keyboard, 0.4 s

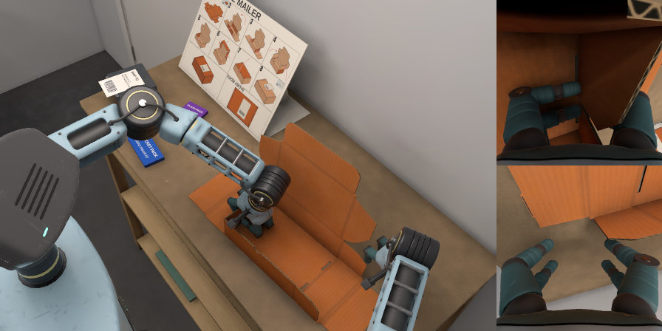R 300 974 501, 4 95 31, -54 -23 81, 70, tips 19 -43 129, 19 43 129, -19 43 129, -19 -43 130. L -9 1025 673, -24 94 25, -64 -35 68, 0, tips 19 8 108, 19 -5 105, -19 -5 105, -19 9 109. Base. Camera 1018, 0 77 64, 100 0 0

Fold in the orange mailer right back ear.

R> a54 f6 s18 k6 q9 j4 x1
